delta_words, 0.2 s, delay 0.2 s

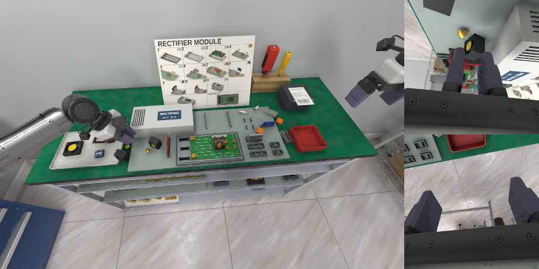R 462 304 317, 0 100 0, 100 0 9, 94. L -265 483 307, 43 90 3, -2 -3 100, 22. Camera 586, 0 84 55, 100 0 0

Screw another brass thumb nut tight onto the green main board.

R right 0 L left 44 down 30 away 10 tipnear 1 ccw 4 tipright 4
